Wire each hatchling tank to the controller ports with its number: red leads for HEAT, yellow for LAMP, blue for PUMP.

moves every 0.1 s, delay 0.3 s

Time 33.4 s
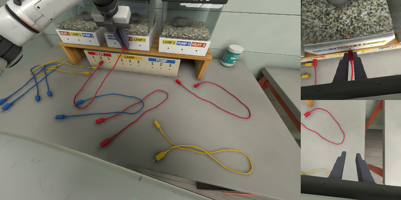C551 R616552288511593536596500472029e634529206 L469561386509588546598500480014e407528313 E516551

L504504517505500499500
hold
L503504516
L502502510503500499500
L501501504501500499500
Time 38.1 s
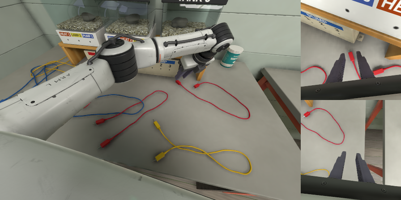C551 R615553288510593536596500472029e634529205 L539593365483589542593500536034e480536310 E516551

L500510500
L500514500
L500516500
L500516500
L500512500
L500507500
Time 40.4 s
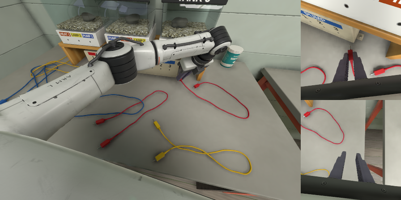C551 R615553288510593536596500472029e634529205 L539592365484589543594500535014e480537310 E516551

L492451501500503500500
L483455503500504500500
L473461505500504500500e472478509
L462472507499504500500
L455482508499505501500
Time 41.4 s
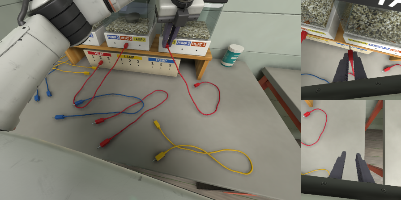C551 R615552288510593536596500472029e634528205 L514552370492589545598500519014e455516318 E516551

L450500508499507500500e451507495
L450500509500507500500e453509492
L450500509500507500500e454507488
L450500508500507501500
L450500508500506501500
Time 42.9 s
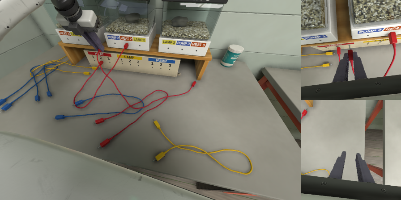C551 R616552288510593536596500472029e634529205 L437566384507589544599500484014e388531300 E516551

L501532503
L501520502
L500509501
hold
L500500499
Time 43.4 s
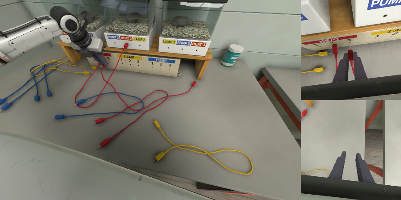C551 R616552288510593536596500472029e634528205 L436588386508589545598500481014e385538297 E516551

hold
L500500500
L501500503
L502500506
L503499507
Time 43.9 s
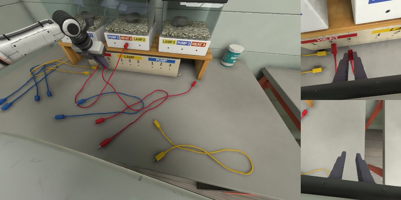C551 R615552288510593536596500472029e634528206 L435589386508589545598500481014e385538297 E516551

L502499506500501500500
L501500506
L501500507501500500500
L502500508502500500500
L502500509
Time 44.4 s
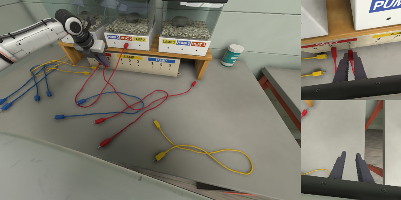C551 R615552288510593536596500472029e634528206 L436589389508589544598500481014e387539299 E516551

L502500509502500499500
hold
hold
L502501511503500500500
L503502516
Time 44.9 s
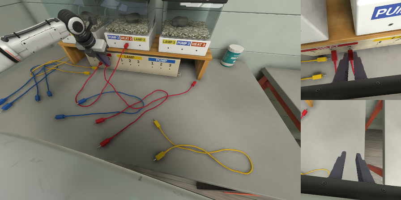C551 R615552289511593536596500472029e634529206 L437590392509589545598500481014e388539301 E516551

L503503517504500499500
L503503517505500499500
L503503518
L502503516
L501502509503500499500
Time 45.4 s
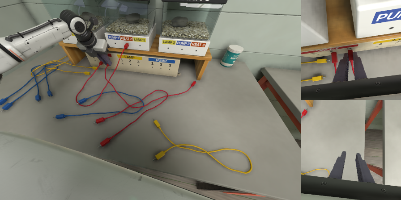C551 R616551289511593536596500472029e634529207 L437590394509589545598500481014e390540303 E516551

L500500503501499499500
L500499499500499500500e498495499
L499499496499500500500
L499499495
hold
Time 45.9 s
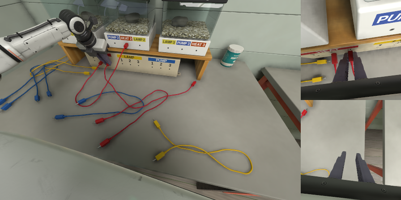C551 R616552288511593536596500472029e634528206 L437590393509589545598500481014e389539301 E516551

hold
L499499495499500501514
hold
L499499495
hold
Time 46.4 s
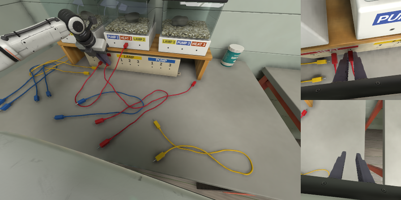C551 R615552288510593536596500472029e634528205 L437590393509589545598500481014e389538301 E516551

hold
hold
hold
hold
hold
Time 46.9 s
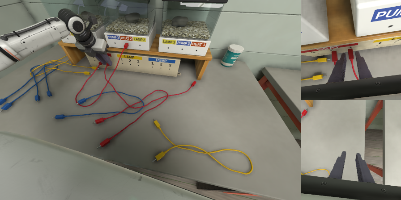C551 R616551288511593536596500472029e634528206 L437589392508589545598500481028e389538301 E516551

R496502506 L500491499500500500503
R491505513 L500481497
R484509521 L499470495
R478512528501501500500 L498460493499500500500
R474514533501502500500 L498453491499501500500
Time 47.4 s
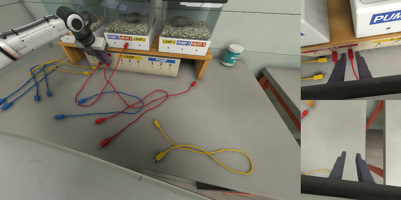C551 R615552289510593536596500472029e634528207 L437588392508589545598501481028e389538301 E516551

R472515536501503500500 L498451487498502500500
R472516537501504500500 L498454478498502500500
R472516537501505499500 L498460470498502500500
R471515537502506499500 L497471460497502501500e487488486
R471515537502507500500 L497484452497503501500
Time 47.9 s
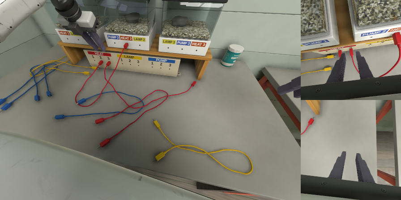C551 R601560307512593536595500468029e632528224 L436563386509590543598500479031e389531301 E516551

R472515537502507500500 L497493448497503501500
R471515537503508499500 L497498448497502500500
R471516537503509499500 L497500450497502500500
R472516537502509499500 L497501454497502500500
R472515537502508499500 L498501465
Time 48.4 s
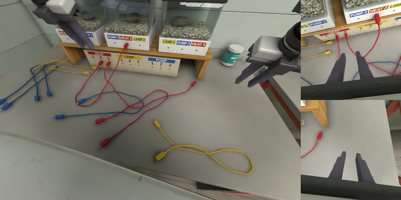C551 R585568328518592536590500456029e623529249 L435551361510591539597501474031e381527293 E516551

R472516537502507499500 L499502477498501500500
R473518537502506499500 L499502489
R474520536502505499500 L500501497
R477522531502504500500
R482524524502503500500
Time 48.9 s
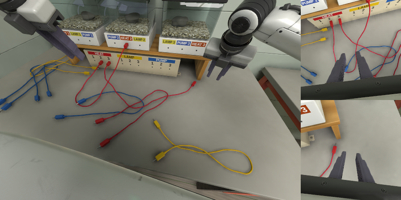C551 R569578349526590535582499442029e605531270 L433551342510592537596500472031e374529282 E516551

R491522514
R498518505501501500500
R501510501
Re501497500
hold
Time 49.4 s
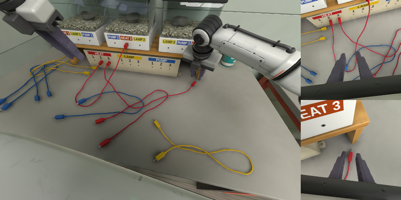C551 R560590361529589535578500437029e588537280 L433551342511593536596500472031e374529282 E516551

hold
R501505500
R501510499
R500515499
R500517500
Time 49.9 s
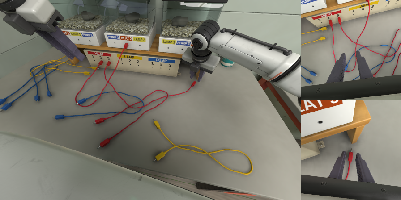C551 R560592362529589535577500437029e588537280 L433551342511593536596500472031e373529282 E516551

R500516500
R500512499
R501507499
hold
R500500500
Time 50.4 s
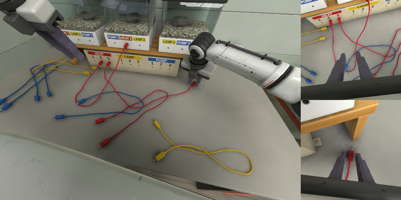C551 R560600361529589535577500437029e588541280 L433551342511593536596500472031e373529282 E516551

R499500500500500500471
hold
hold
hold
hold
hold
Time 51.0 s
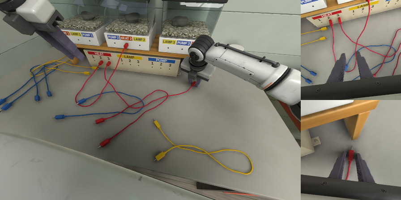C551 R560601361529589535577500437029e589542280 L433551342511593536596500472031e373529282 E516551

hold
hold
R500492500500498500500
R499483500500496500500
R498472500500493500500
R497463500500490500500
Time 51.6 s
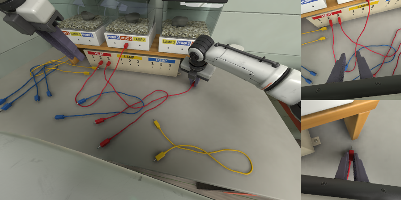C551 R560601361529589535577500437013e589542280 L433551342511593536596500472031e373529282 E516551

R497456500500487500500e509478497
R497453500500485500500e508475496
R496452500500484500500e508476495 Le500499499
R495452501500484500500
R492456503500486499500
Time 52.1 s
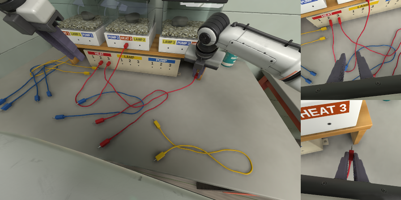C551 R559584361523589540587500450013e592535278 L433552342511593536596500472031e373529282 E516551

R490466504500489499500
R488485507500492500500
R490502507500495500500
R494506504501497500500
R498503501
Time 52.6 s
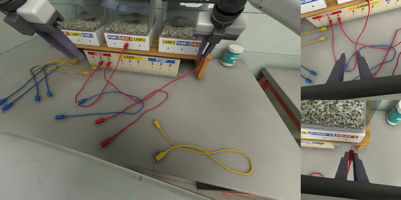C551 R555560362511589544597500476013e593523277 L433552342511593536596500472031e373528282 E516551

hold
hold
R500500503
R501499505
R501499506
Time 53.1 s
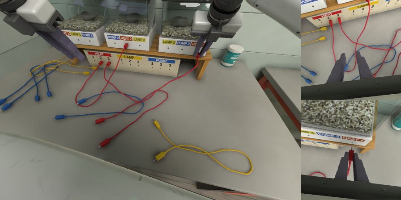C551 R552561364509589546598500481013e591524278 L433552342511593536596500472031e373528282 E516551

R501499506
R501500506501500500500
R501500506
R502500508502500500500
R503499510
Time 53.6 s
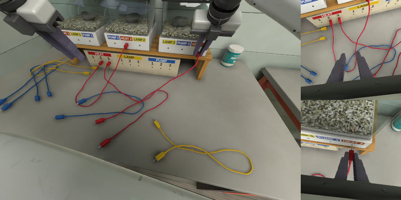C551 R552561366509589545598500481013e590524279 L433552342511593536596500472031e373528282 E516551

R502499508
hold
hold
R503500510503500499500
R504502515
